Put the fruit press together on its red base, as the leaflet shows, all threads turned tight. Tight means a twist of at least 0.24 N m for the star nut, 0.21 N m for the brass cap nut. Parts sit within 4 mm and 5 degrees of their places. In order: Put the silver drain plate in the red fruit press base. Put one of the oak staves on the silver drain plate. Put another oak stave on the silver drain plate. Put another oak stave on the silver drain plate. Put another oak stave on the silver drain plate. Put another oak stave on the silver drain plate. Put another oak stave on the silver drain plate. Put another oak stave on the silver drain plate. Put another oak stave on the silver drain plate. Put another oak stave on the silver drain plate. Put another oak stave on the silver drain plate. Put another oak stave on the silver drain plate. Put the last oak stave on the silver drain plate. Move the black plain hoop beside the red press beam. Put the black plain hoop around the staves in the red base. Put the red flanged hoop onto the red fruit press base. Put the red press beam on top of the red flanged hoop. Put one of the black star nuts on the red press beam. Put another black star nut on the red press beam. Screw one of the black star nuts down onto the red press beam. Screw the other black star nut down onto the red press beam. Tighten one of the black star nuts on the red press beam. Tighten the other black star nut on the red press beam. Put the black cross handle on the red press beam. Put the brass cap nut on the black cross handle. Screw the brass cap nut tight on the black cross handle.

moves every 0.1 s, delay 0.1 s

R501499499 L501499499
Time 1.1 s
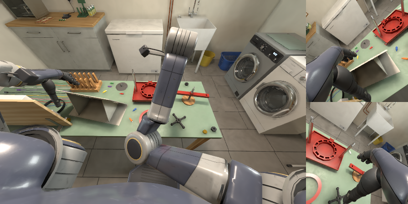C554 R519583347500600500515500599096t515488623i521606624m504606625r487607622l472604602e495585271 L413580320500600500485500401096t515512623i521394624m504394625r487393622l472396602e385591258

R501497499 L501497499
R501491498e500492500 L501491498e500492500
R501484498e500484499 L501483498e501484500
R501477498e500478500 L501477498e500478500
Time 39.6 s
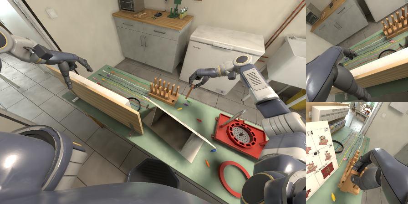C554 R564609361467594490416475547007t515537624i523558626m506558625r490541557l478542551e611581282 L421575339500600500468500405096t515512623i523394624m506394625r490460566l479461560e378569261

R541471469
R541471469e517487477
R541471469e516484478
R541471469e514483480
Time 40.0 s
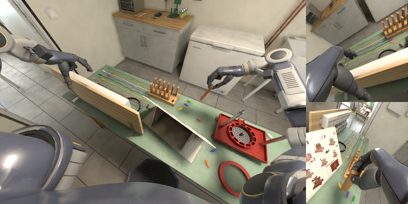C554 R583597347467594490416475548007t515536624i523558625m506558625r490542556l478542551e620577271 L421575339500600500468500405096t515512623i523394624m506394625r490460566l479461560e378569261

R541471469
R541471470
R541471470
R541471470e507480487
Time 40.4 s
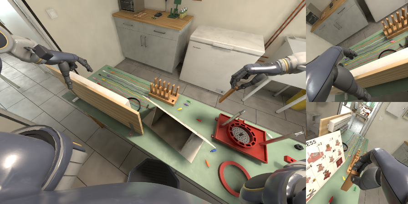C554 R601584334467594490416475548007t515536624i523558625m506558625r490542556l478542551e625570261 L421575339500600500468500405096t515512623i523394624m506394625r490460566l479461560e378569262

R541471469e506477487
R540472470e505471488
R533482475e504468487 Le500500501
R526492479e503465487
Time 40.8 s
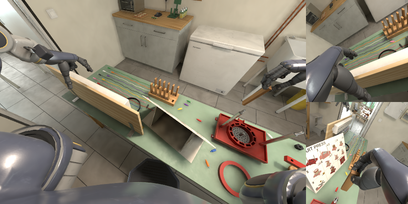C554 R618572322466594490416475548007t515536624i523558625m506558625r490542556l478542551e628560255 L421575339500600500468500405096t515512623i523394624m506394625r490460566l479461560e377569262

R524497481e499460487
R520511485e498470490
R514535490500501499500e501499491
R507552494t504525489e504521493
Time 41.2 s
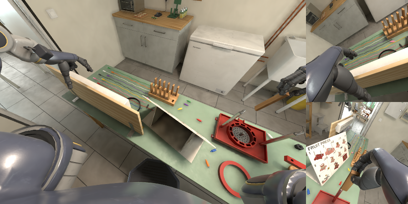C554 R628575315467594490416475548007t515536624i523558625m506558625r490542556l478542551e629546249 L422575339500600500468500405096t515512623i523394624m506394625r490460566l479461560e378569262

R502558497e504529496
R500558499e502529498
R500558499e501527503
R499557499e499527504
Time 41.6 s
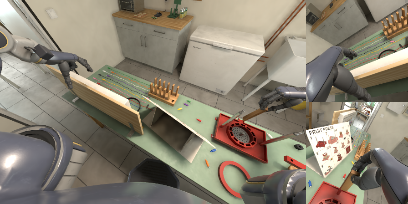C554 R629601314467594489416476548006t515536624i523558626m506558625r490542556l478542551e630557246 L421575339500600500468500405096t515512623i523394624m506394625r490460566l479461560e377569262

R499556499e498528507
R499548499e497524507
R500536499e497518508
R500521499
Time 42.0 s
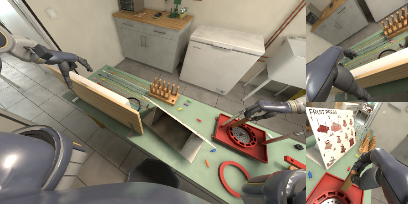C554 R629624314467594489416476548006t515536624i523558626m506558625r490542556l478542551e629568248 L421575339500600500468500405096t515512623i523394624m506394625r490460566l479461560e377569262

R499508499
hold
hold
hold
hold
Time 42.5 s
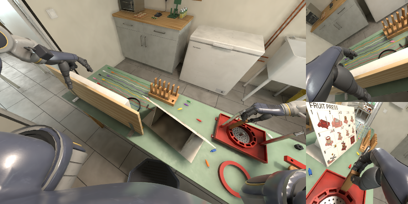C554 R629628314467594489416476548006t515536624i523558626m506558625r490542556l478542551e628571249 L421575339500600500468500405096t515512623i523394624m506394625r490460566l479461560e378569262

R499501501497501497500
R499502503494502494500
R499501502495502495500
R499500500
